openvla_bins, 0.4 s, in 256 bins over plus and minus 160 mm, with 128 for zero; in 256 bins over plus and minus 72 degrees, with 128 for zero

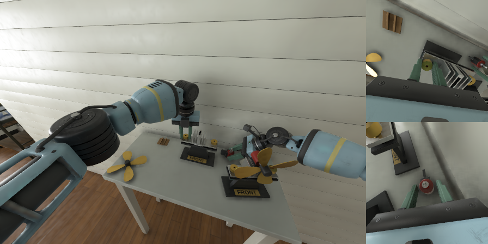R 233 153 588, -60 46 65, 42 -51 75, 46. L 13 62 556, 1 83 56, 99 6 -11, 25. Base. Head 4 34. Camera 1280, 0 -83 -56

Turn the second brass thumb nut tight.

128 128 128 128 128 128 107 128 123 124 128 106 113 94 128 128 128 128 128
